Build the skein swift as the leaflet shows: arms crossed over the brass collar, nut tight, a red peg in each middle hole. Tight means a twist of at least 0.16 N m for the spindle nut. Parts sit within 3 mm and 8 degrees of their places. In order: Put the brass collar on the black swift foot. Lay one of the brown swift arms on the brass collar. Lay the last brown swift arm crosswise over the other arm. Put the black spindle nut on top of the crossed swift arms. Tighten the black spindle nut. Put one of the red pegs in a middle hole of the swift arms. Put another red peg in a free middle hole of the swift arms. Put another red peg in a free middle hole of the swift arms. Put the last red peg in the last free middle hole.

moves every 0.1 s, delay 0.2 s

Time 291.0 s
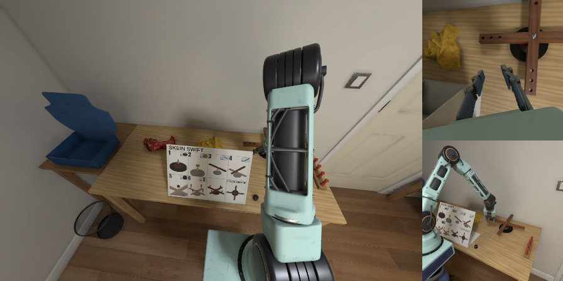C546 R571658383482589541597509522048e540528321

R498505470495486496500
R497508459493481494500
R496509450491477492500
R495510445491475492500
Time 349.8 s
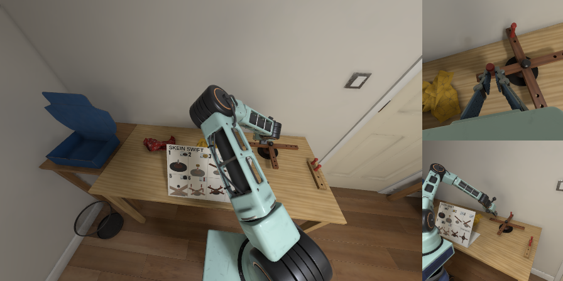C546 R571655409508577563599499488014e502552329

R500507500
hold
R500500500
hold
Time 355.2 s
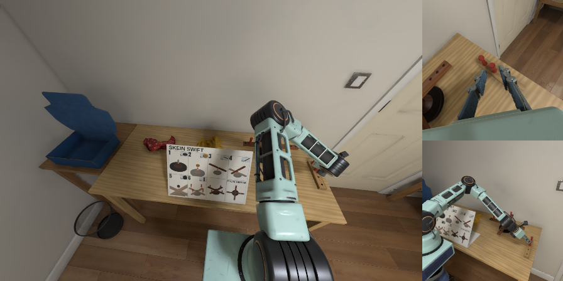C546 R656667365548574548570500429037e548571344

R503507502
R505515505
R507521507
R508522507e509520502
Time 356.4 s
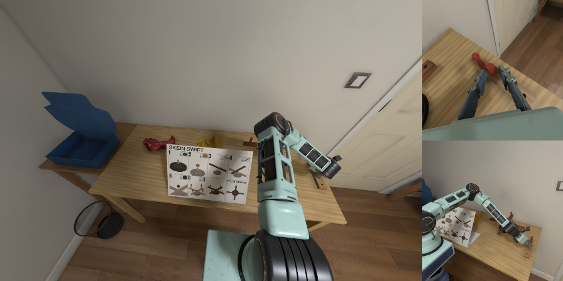C546 R661681370548573548570500429037e554582345

R500500500500500500463
hold
hold
hold
hold
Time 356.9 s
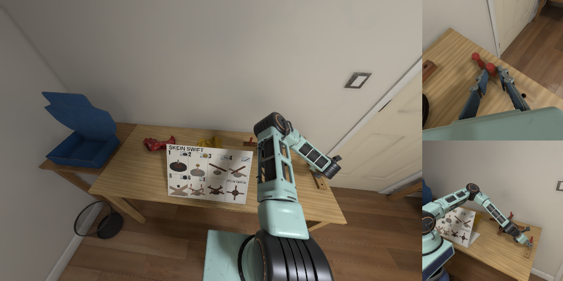C546 R661681370548573548570500429023e554582345

hold
hold
hold
R500491500
R499480500
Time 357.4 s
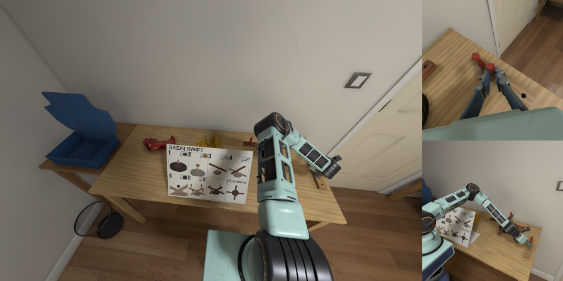C546 R661681370548573548570500429014e554582345

R496470500500499500500e493478498
R491466502500498500500e487476498
R480467513500495500500
R470471526500494500500
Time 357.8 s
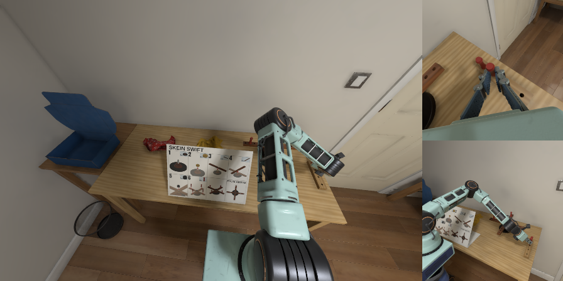C546 R660673370548573548571500429014e552576344

R466477539500495500500e472477496
R467482549500495500500e473482496
R468486553500495500500e477489497
R470490550500495500500e482492497
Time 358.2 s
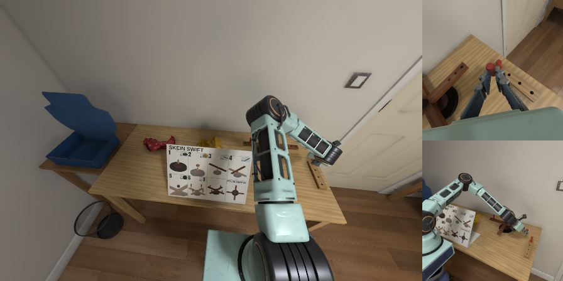C546 R649661379544573552576500435014e542565343

R473497543500495500500e487498499
R479504533501496500500
R487510519
R495512508
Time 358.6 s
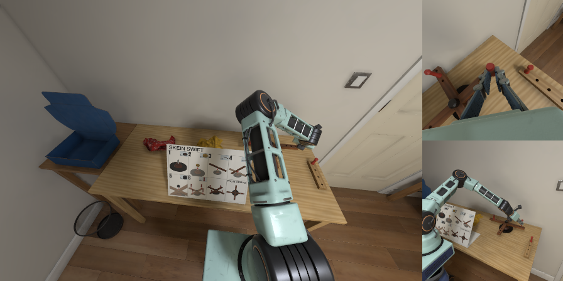C546 R635656400541574554580500441014e534561341

R499508502500499500500
hold
hold
R501504500
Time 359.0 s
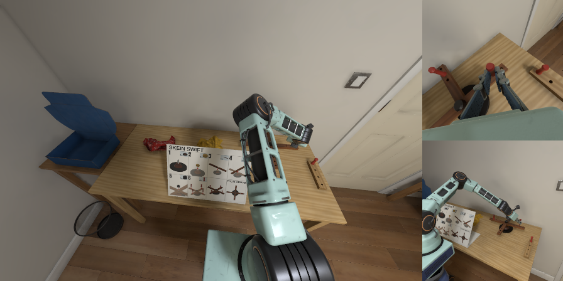C546 R632661406539573556582500442014e533565342

R502508502499500501500
R502508502
R501505501
R500504500
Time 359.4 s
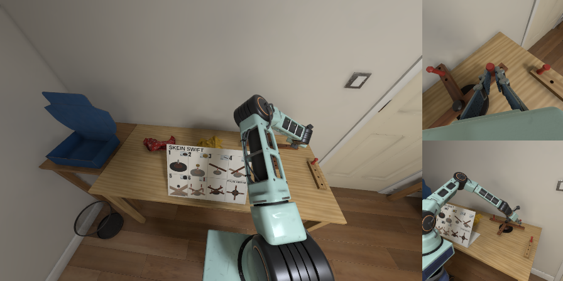C546 R632662406539574555582500443014e534565343

R500505500
R500506499
R500506500
R500507500e498508502
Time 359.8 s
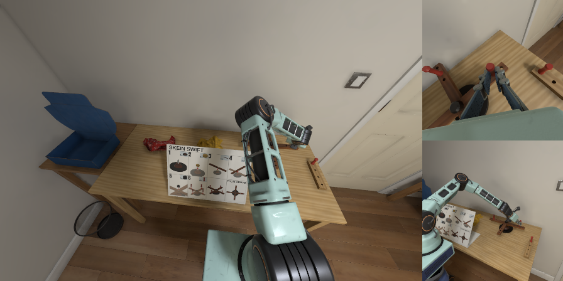C546 R632665406539574555582500443014e535567343

R500507500
hold
R500501500
hold
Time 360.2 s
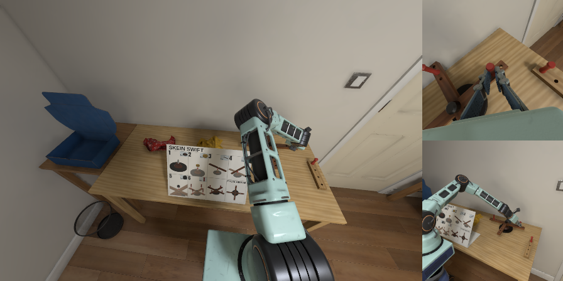C546 R632668406538574555582500443014e535570344

hold
R500500500499500500520
hold
R500500500500500500500
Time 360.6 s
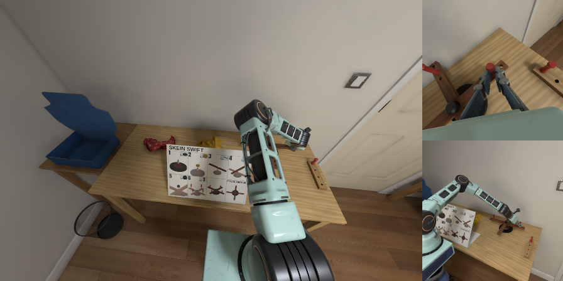C546 R632668406539574555582500443014e535570344

hold
hold
hold
R498492498
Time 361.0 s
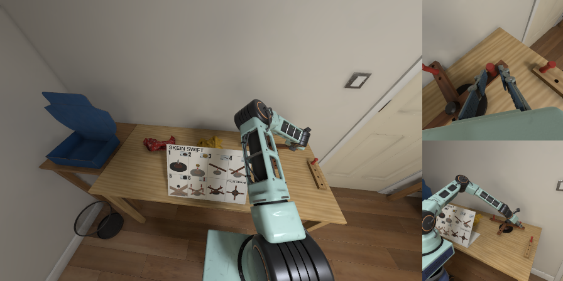C546 R632668406539574555582500443034e535570344

R497484495
R496477491
R498475488500501500503e492480493
R508482480500503500500e498486495
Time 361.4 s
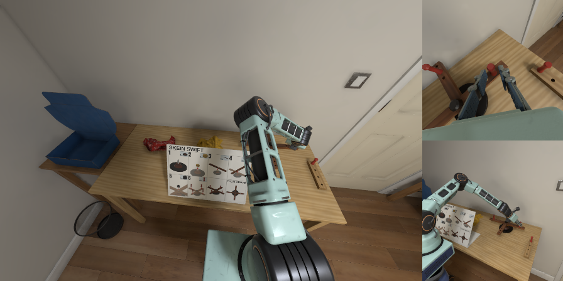C546 R631663405539574555582500443034e534567343

R519493472499504501500e508493498
R531502464499506501500e518500501
R535508460498507501500e523505502
R535511461498507501500e525507502
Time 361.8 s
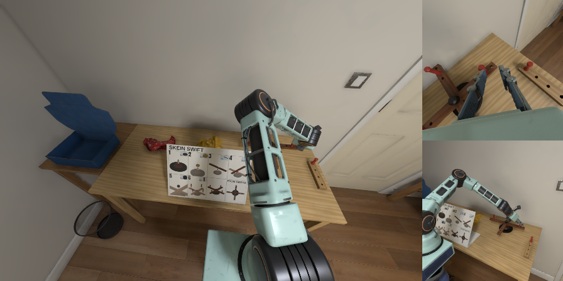C546 R637657395541575553579500439037e534560341

R533510465499507501500e524509502
R528512473499506501500
R521515483499504501500
R514514493
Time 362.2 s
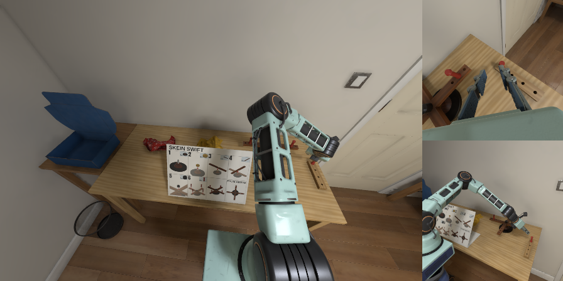C546 R652662379545576547572500431037e544563342

R507511500
R502506502
hold
hold
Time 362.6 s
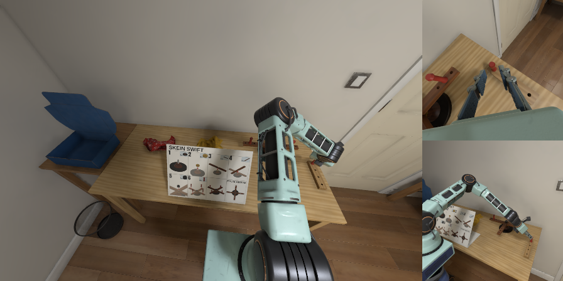C546 R657667377545577545571500429037e550567343

R502507502
R505514505
R508521507e509520503
R509522508e508522503
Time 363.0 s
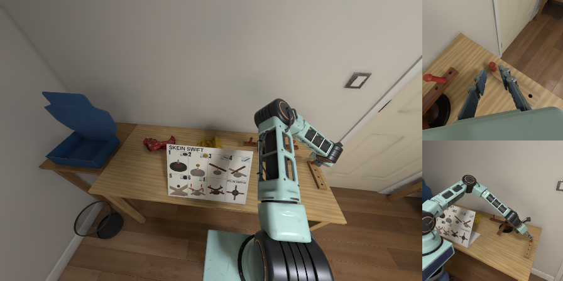C546 R658669377545577545571500429037e551568343

R507521507e509520502
R506517505e507515501
R505512504
R503508503
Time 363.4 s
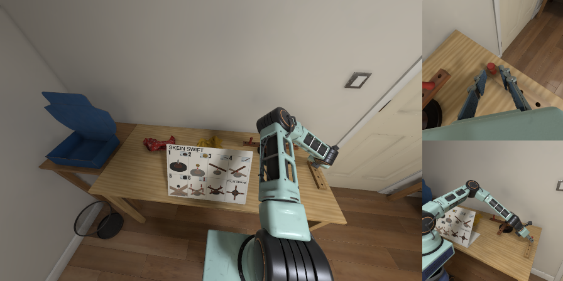C546 R661678381545577545571500429037e555577344

hold
hold
hold
R500500500500500500463
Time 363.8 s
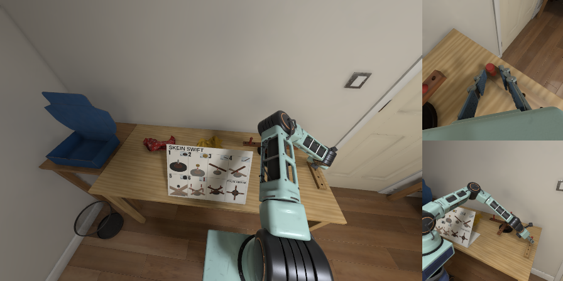C546 R662681382545577545571500429037e557580344

hold
hold
hold
hold
hold
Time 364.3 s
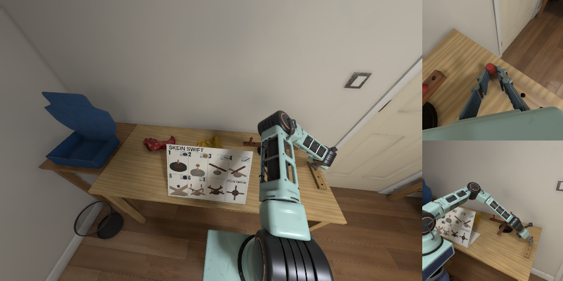C546 R662681382545577545571500429018e557580344

hold
hold
R500490500
R499480500
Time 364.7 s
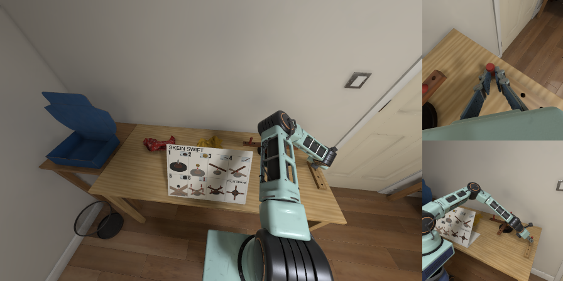C546 R662681382545577545571500429014e557580344

R492473500500499500500e488480499
R482472499500497500500
R465475498500495500500
R450480497500493500500e461476498
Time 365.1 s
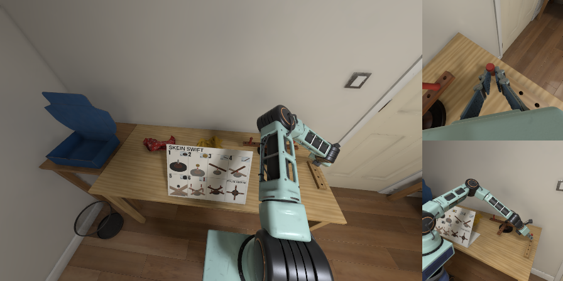C546 R660672381545577546571500430014e555574344

R442484496500491500500e455480497
R440485496500490500500e455480494
R438485496500490500500e454478490
R437486496499490500500e455477486
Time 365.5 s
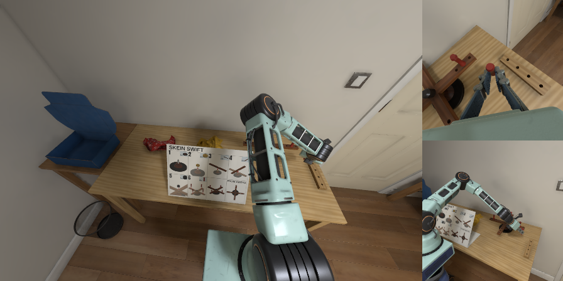C546 R638664379540576551579500438014e539564342

R438486496499490501500e456477483
R441487496500491501500e459480481
R449493496500492501500e465488484
R459500497500493500500e472494488
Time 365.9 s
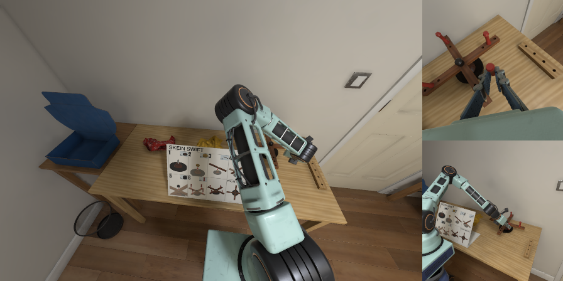C546 R611657377532576556587500450014e519555336

R476507499e485502495
R491511499e495507501
R498509500e500506503
R500503500e501504502
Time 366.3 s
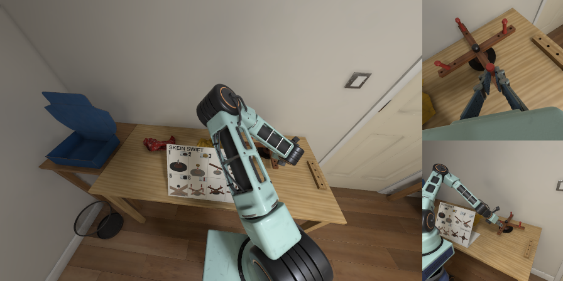C546 R596658375528576558590500457014e507552331

hold
R500500500500499500500
hold
R500500500
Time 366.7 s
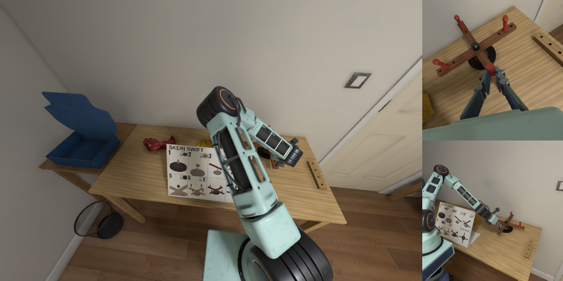C546 R596660375528576558590500457014e506554332

R500501500
R500506499
R499511498499500501500
R499511499
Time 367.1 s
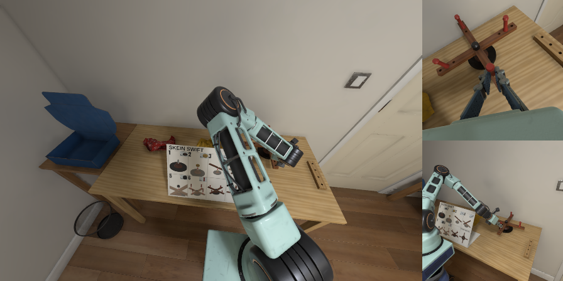C546 R596660375527576558591500458014e507554332

R500509500
R500506500
R500505500
R500505500
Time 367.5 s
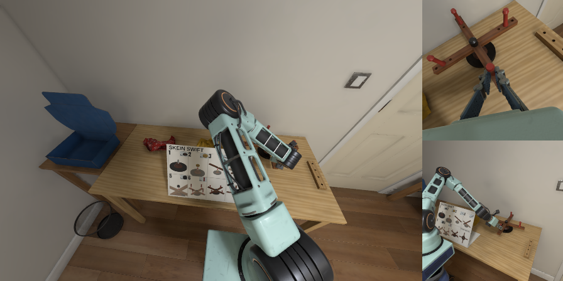C546 R596665375527577558591500458014e508557334

R500507500e498510503
R500507500
R500507500
hold
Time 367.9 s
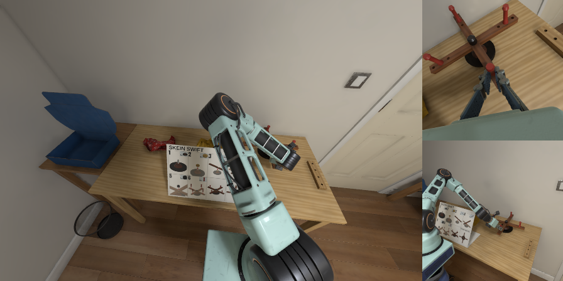C546 R596667375527577558591500458014e507560335

hold
hold
hold
R500500500500500500520
hold
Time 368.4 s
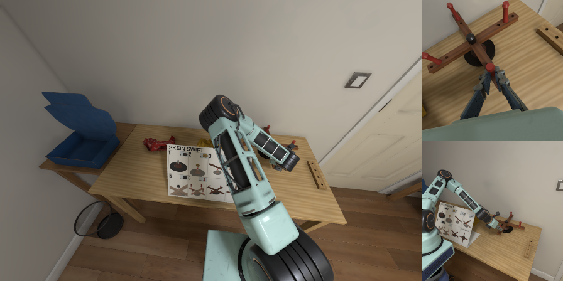C546 R596669375527577558591500458014e507562335

hold
hold
hold
hold
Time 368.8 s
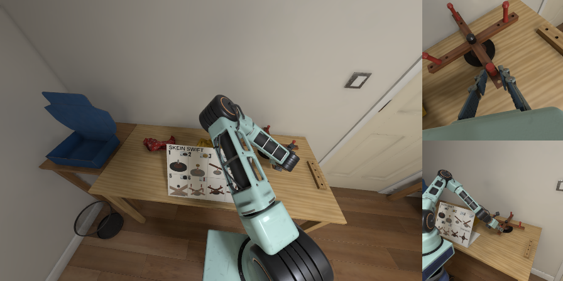C546 R596669375527577558591500458034e507562335

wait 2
R498492497
R497482494
R496474491e494477488
R495469490
R494461489
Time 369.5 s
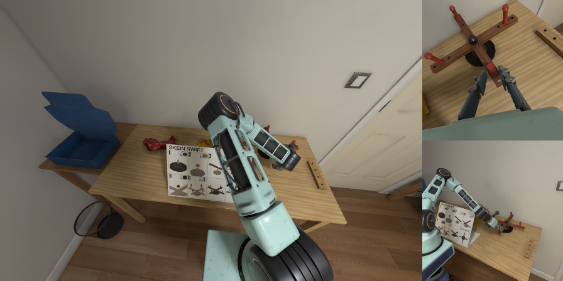C546 R595665374527577558591500458034e507558333

R495456489e495456470
R495458490e495460468
R496463493
R498473495
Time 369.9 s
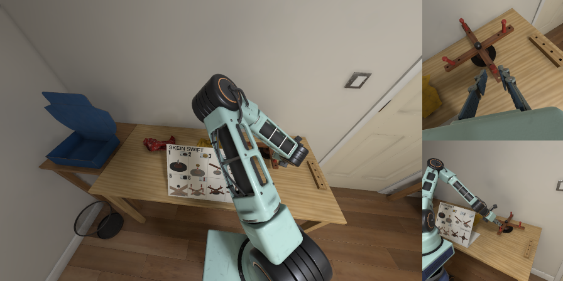C546 R593649369527577558591500458034e504542324

R499483497
R499492499
hold
hold
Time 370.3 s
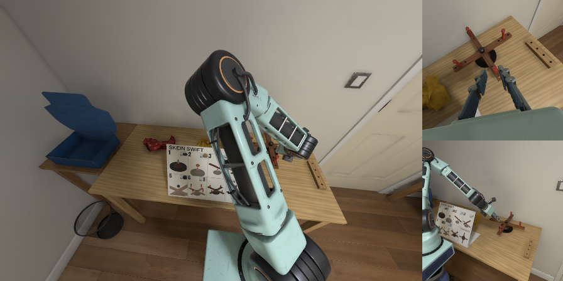C546 R592637366526577558591501458034e505529313

R500500500501500499540
R500500500501500500540
R500500500500500500540
R500500501500500500537
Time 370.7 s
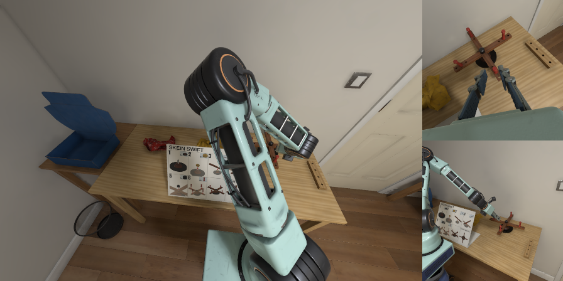C546 R592636366527577558591500458036e504529312

R500500500
hold
hold
hold
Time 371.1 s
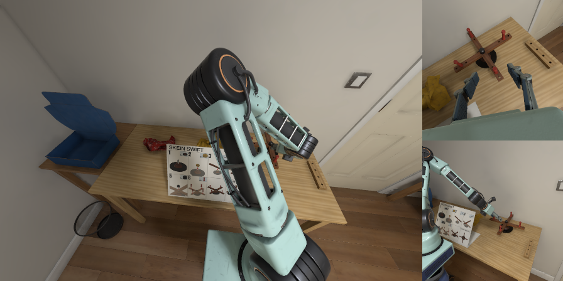C546 R592636366527577558591501458083e504529312

hold
hold
hold
hold
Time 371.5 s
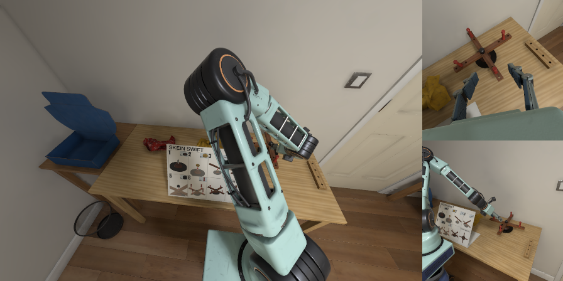C546 R592636366527577558591501458083e504529312

hold
hold
hold
hold
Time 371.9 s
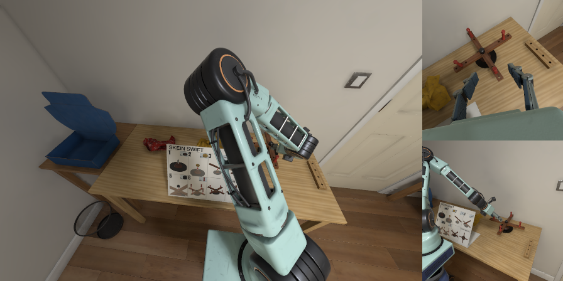C546 R592636366527577558591501458083e504529312

done
